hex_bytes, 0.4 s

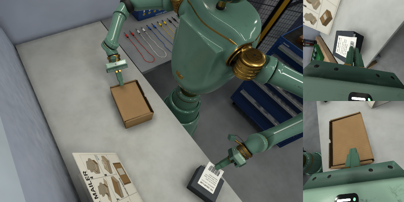R -85 827 632, 31 67 -67, -91 0 -42, 0. L 388 852 208, -67 66 -34, 40 70 59, 5. Base. Camera 945, 8 84 54, 100 -10 0

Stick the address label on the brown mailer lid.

800800800800800800FFC83E6EF741800800800FFF8008007FD
